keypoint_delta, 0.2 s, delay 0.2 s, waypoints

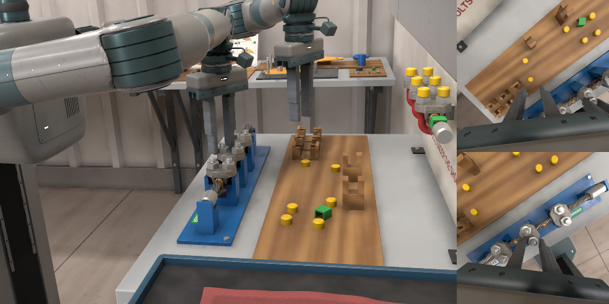R -37 357 1082, 0 100 0, -80 -1 -60, 33. L 148 316 1162, 0 100 0, -67 0 -75, 35. Camera 447, -2 33 95, 100 6 0

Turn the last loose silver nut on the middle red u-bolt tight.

R501500497462501516536501483 L500500500500500501501500501
